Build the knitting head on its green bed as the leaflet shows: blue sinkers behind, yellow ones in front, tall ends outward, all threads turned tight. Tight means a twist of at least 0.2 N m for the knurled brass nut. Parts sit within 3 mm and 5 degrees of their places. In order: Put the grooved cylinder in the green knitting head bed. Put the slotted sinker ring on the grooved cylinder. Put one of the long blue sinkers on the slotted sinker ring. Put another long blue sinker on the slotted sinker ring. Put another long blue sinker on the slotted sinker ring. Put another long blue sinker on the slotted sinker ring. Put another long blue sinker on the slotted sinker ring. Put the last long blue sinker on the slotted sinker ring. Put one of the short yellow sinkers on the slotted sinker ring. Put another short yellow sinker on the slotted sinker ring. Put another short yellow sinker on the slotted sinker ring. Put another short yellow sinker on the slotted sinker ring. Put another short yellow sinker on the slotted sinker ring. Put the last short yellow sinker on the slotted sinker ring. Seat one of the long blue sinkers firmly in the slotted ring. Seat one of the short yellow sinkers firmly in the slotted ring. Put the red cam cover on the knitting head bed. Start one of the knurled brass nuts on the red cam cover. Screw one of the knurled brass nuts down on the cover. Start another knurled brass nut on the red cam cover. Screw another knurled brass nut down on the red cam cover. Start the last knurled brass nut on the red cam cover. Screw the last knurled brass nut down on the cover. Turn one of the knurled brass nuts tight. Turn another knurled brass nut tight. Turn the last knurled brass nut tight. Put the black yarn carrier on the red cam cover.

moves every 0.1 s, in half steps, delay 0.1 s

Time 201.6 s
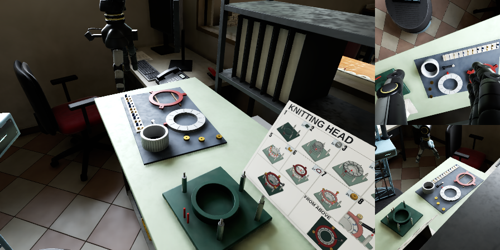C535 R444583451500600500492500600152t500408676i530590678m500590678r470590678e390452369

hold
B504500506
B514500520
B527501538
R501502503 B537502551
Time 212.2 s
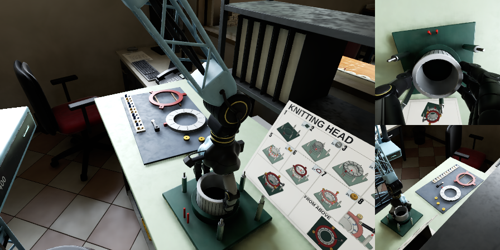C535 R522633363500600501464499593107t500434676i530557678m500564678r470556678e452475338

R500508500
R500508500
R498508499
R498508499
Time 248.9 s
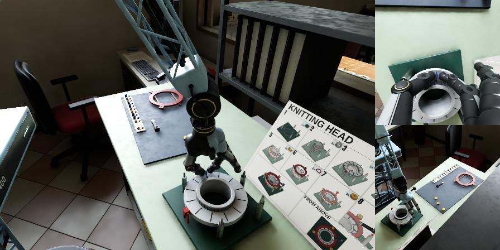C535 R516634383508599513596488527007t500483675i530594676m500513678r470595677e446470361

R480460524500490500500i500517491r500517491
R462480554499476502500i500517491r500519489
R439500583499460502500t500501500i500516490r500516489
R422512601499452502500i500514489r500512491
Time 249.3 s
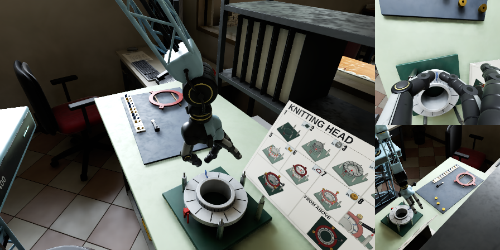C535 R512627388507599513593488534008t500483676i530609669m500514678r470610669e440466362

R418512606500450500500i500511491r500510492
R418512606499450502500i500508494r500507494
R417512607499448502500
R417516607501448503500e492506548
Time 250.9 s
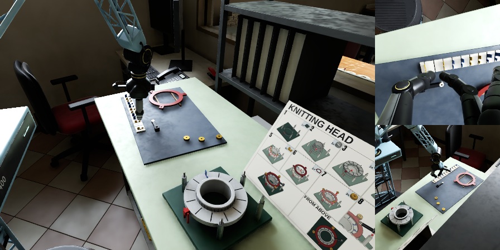C535 R446638475488599506479491597008t500483676i530624657m500514678r470625657e431476405

R471520537502482501500
R488518518
hold
R500500500
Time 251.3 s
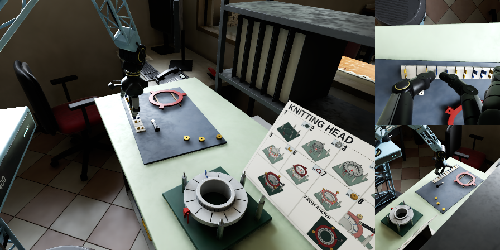C535 R439641484487599504464491593008t500483676i530624657m500514678r470625657e431481412

hold
R501500498500500500500
hold
R500502500
R500514500
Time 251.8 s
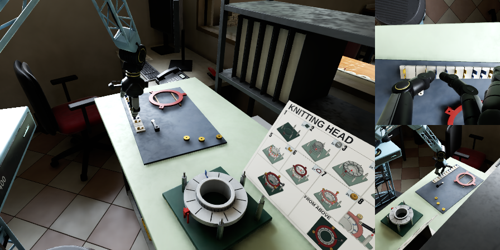C535 R439641485487599505464491593008t500483676i530624657m500514678r470625657e431481412

R500524500500498500500
R501528498
R501522498
hold
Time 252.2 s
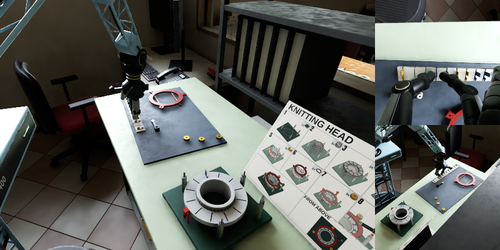C535 R439645485487599504464491593008t500483676i530624657m500514678r470625657e432484414

hold
R500500500
hold
hold
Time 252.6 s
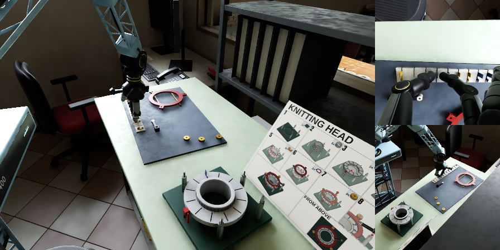C535 R439647484487599505463491593008t500483676i530624657m500514678r470625657e433485414

hold
Rt500501500
Rt500504500m500497501
Rt500505500m500496501
Rt500505500m500496500
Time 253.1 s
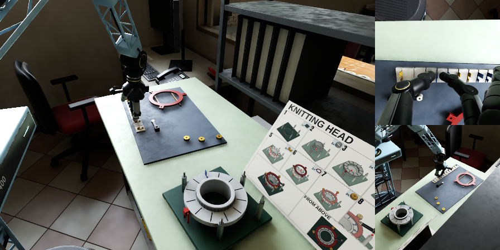C535 R439647484487599505463491593007t500484676i530624657m500514678r470625657e433485414

R500498500t500505500m500494500
R500484500t500502499m500496498
R500464500t500505497i500496503m500490495r500496504
R502444496500502500500t500509495i500493506m500484492r500493506
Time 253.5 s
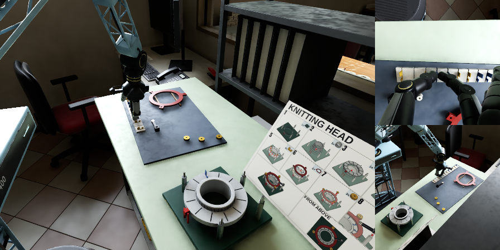C535 R439646485487599505463491593000t500488676i530624657m500510679r470625657e432484414

R507436490500506500500t500511495i500493506m500483492r500493506
R530442466500520500500i500492506m500484493r500492506
R556452435500540500500i500492506r500492506
R578466410500554500500i500492506r500492506
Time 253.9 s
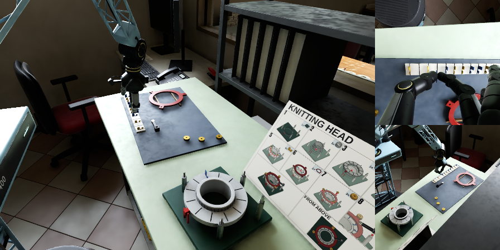C535 R441634482488599506469491595000t500489675i530617663m500508677r470617663e429476407

R586480399500562500500i500492505r500492505
R588488395501564503500i500492505r500492505
R588490395502564501500i500492505r500492505
R591490395500564500500i500492504r500492505
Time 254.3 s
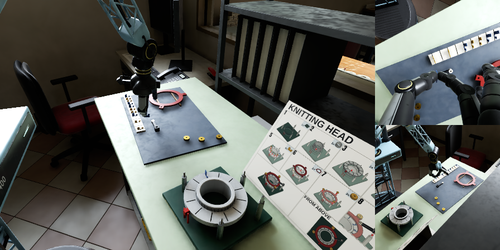C535 R458629463491599511510490599000t500489675i530607670m500508677r470607670e430469393

R587490397498564499500
R589490398498564499500
R587490397500562500500i500495502r500499500e500488466
R587490397500562500500
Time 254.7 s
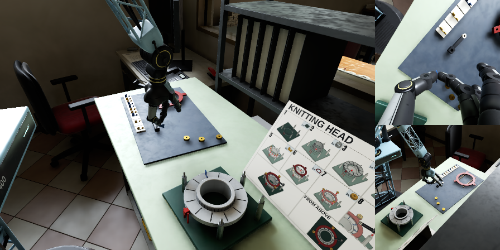C535 R476627442497599514553490584000t500489675i530599674m500508677r470600675e431465383

R589490398498564499500
R589490398498564499500r500498501
R589490398499564497500
R587490397499564497500r500496501
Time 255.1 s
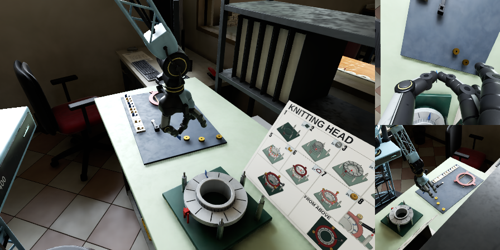C535 R495625421503599514585490552000t500489675i530595676m500508677r470599674e432464377

R586490399499564497500
R588490400500562500500
R588492400500562500500r500499501
R581504410499556497500
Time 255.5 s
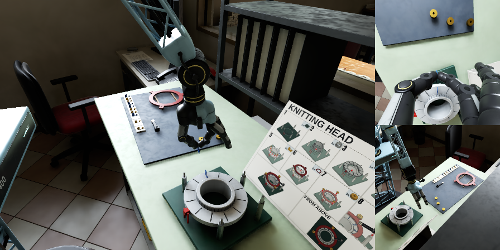C535 R512623400509599511599490510000t500489675i530595676m500508677r470595676e435465373

R565520426499546497500
R540534451498530499500
R521540477498514499500
R505530496498504499500
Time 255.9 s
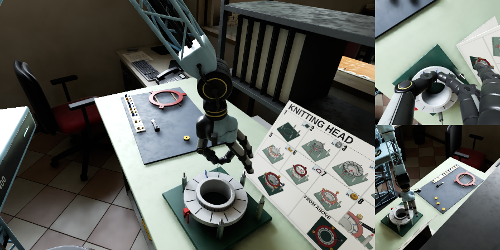C535 R526626384512599508597490477000t500489675i530595676m500508677r470595677e442470373

hold
hold
R498500499
hold
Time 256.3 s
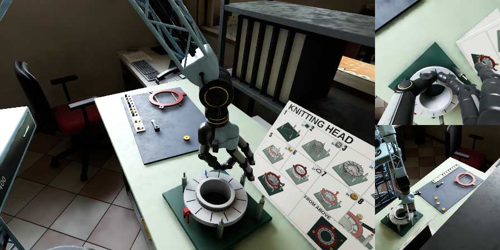C535 R527630383513599507596489475000t500489675i530595676m500508677r470595677e444472374

hold
hold
R499506502
R499510502499500497500
R499512502
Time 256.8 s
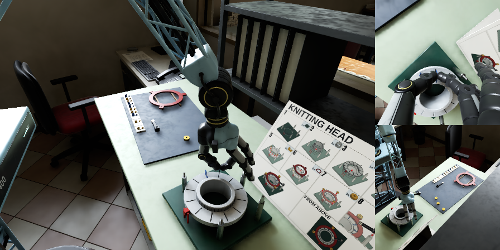C535 R527631383513599507596489475000t500489675i530595676m500508677r470595677e444472374

R500510500
R500508500
R500508500
R500506500
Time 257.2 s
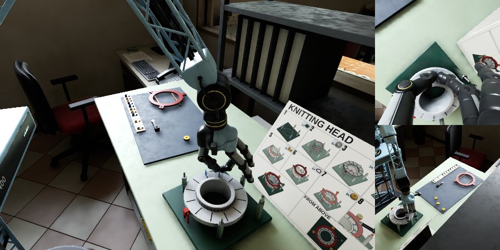C535 R527633383514599506596488475000t500489675i530595676m500508677r470595677e445473374

R500508500
R500510500
R500510500
R500510500
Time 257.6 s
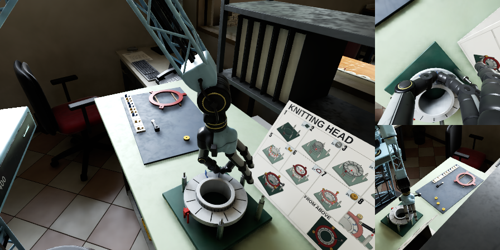C535 R527635384514599506596488475000t500489675i530595676m500508677r470595677e447474374

hold
R500500500
hold
hold
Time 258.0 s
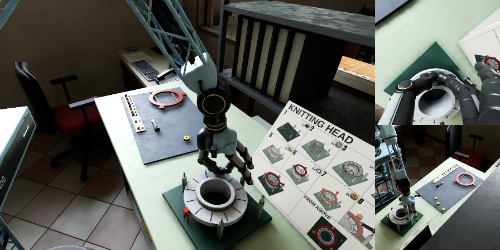C535 R527635384514599506596488475000t500489675i530595676m500508677r470595677e447475374

hold
hold
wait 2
R500496500
R501492503
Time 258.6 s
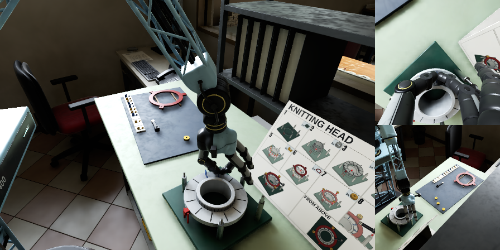C535 R527635384514599506596488475000t500489675i530595676m500508677r470595677e447474374

R502492508
R503496511
R502502508
R500504500
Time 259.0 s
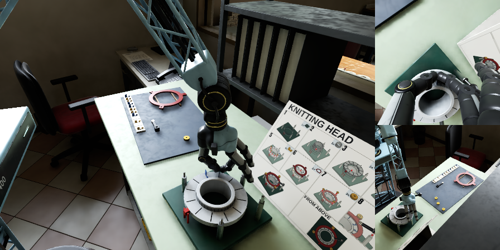C535 R527634385514599506596488475000t500489675i530595676m500508678r470595677e446474375

R499506497
R498508495
R499508497
hold
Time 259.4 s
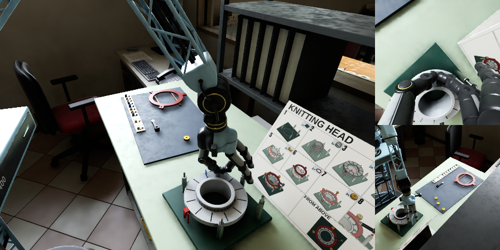C535 R527635384514599506596488475000t500489675i530595676m500509678r470595677e447475375

R500500500
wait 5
Rt500506497m500489495
Rt500501499m500497499
Rt500499500m500501500
hold
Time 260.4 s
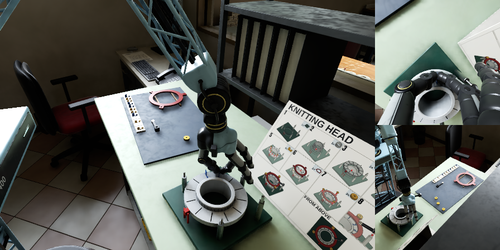C535 R527635384514599507596488475000t500489675i530595676m500509678r470595677e447475375

Rt500499500m500501500
hold
Rt500496500m500502499
Rm500502499
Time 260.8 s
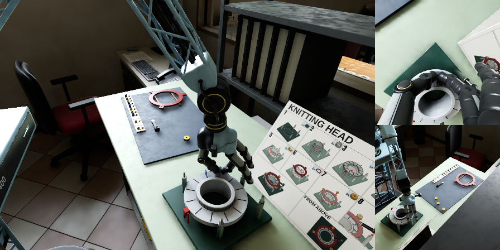C535 R527635384514599507596488475000t500488675i530595676m500511678r470595677e447475375

Rt500496500
Rm500501500
R500494500t500497500
R500476500
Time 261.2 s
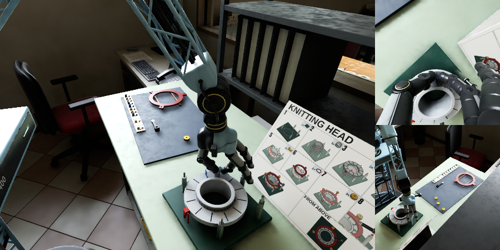C535 R527635384514599507596488475005t500485674i530595676m500513677r470595677e447475375

R499454502t500499501i500508496m500501501r500509496
R494442506499502502500t500500501i500517491r500517491
R485444524497504501500i500517491r500521487
R462464554497510501500i500516490m500501500r500518488
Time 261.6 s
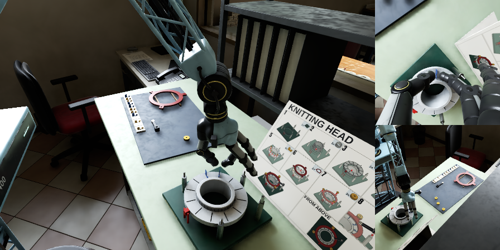C535 R526626385514599506596488474008t500483675i530606671m500514678r470606671e442471375

R440482586497514501500i500514489r500514489e453480545
R426500603496518503500i500511491r500509492e461486538
R426508608496518503500e471492532
R427514606496518503500i500504497r500503497e478498532
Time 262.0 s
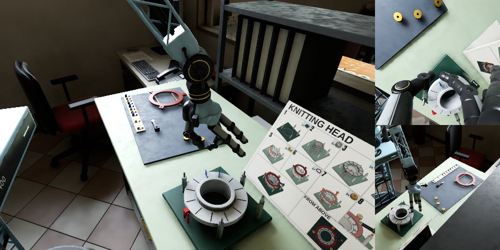C535 R514623402514599503593488464008t500483676i530622659m500514678r470622659e433466382

R428512604496518503500e478500536
R427512601496518503500
R426512603496518503500
R424512607498518504500
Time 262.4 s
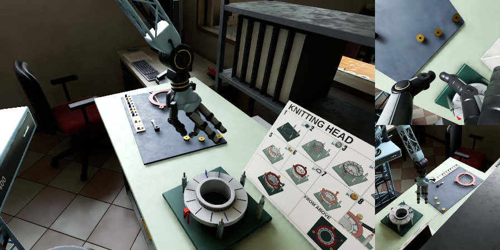C535 R500626423512599499588488453008t500483676i530625657m500515678r470624657e427466391

R425512609498518504500
R424512607498518504500
R422512610496518503500
R423512609496518503500
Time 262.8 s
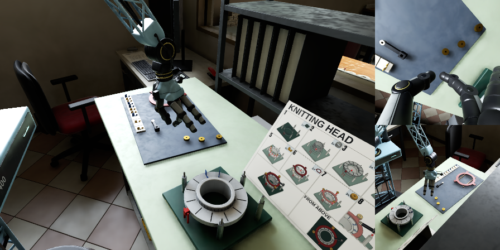C535 R484628445510599495581489442008t500483676i530625657m500515678r470624657e417469406

R423514608498518504500
R425512609498518504500
R423512608498518504500
R422512610498518504500
